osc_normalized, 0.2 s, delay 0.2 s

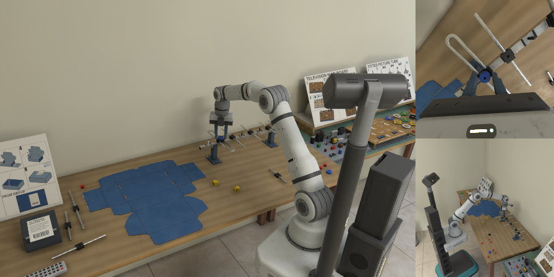R 666 -193 131, 0 0 -100, -82 -57 0, 34. Base. Camera -329 1009 1003, 58 -65 -49, -74 -68 2

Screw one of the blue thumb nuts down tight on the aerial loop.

[0.000, 0.000, 0.000, 0.001, -0.002, 0.666, 0.39, 0.000, 0.000, 0.000]
